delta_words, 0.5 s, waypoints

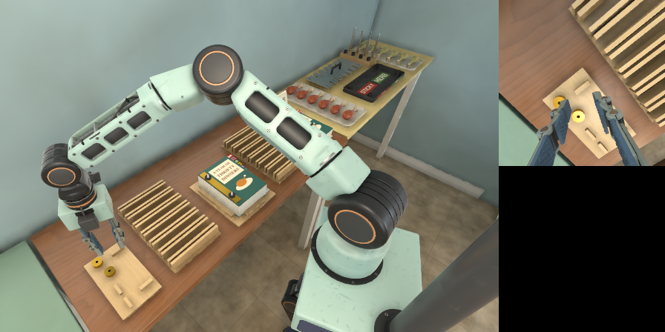R -349 676 403, 2 100 -1, 91 -1 41, 41. Base. Camera 744, 2 69 72, 100 -2 0

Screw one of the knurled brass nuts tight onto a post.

R left 41 down 11 near 23 ccw 9 tipleft 1 B500500500
